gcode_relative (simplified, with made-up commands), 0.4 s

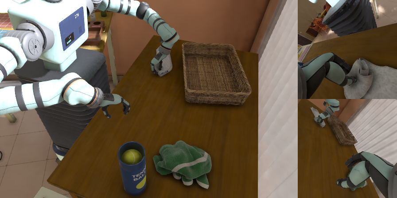R 430 -300 951, 7 6 -100, 77 64 9, 44, tips 13 11 104, 18 68 105, 4 68 106. L 452 182 799, 10 12 -99, 60 79 16, 16, tips 13 -20 105, 17 -48 106, 3 -49 106. Base. Camera 686 -743 1514, -21 68 -70, 96 29 0

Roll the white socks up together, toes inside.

T1 G91 G1 X0.0 Y0.0 Z0.0 A0.0 B0.0 C0.0 S44.8
T2 G91 G1 X2.3 Y3.3 Z0.6 A0.0 B0.0 C0.0 S0.0
T2 M100 (thumb) -0.1 0.2 -1.0
T2 M100 (index) 0.1 6.6 -1.7
T2 M100 (middle) 0.0 6.4 -0.9
